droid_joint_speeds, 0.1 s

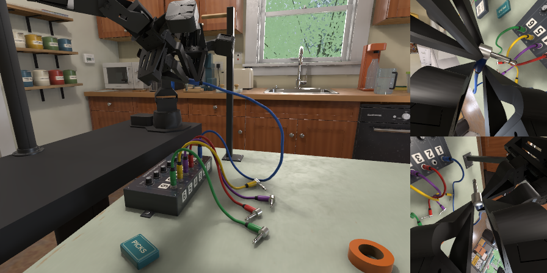R joints 48 13 84 29 36 31, 404 -8 281, 29 74 -60, -13 65 74, 14. L joints 50 13 84 9 32 73, 422 15 273, 44 -65 -62, -27 56 -78, 12. Camera 646 -494 295, -37 89 -27, 93 38 -2

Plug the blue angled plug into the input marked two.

[0.00, 0.00, 0.00, 0.01, 0.00, 0.00, 0.95, 0.00, 0.00, 0.00, -0.03, 0.00, 0.01, 0.58]
